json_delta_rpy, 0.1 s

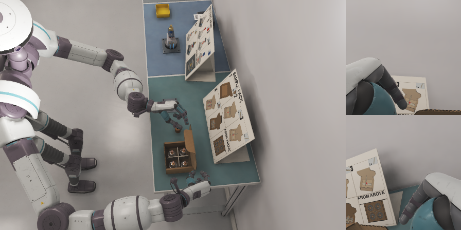R 823 -447 161, 9 79 -61, 99 -15 -5, 6, tips 21 39 153, 24 77 155, 9 54 92. L 779 -208 219, 60 -58 -55, -77 -24 -59, 7, tips 21 -39 153, 23 -77 155, 8 -55 92. Base. Camera 659 -893 1393, 6 53 -84, 100 -10 0

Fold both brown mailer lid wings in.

{"left": {"position": {"x": 3.1, "y": 10.7, "z": -3.4}, "rotation": {"roll": -1.4, "pitch": 3.6, "yaw": -0.9}}}
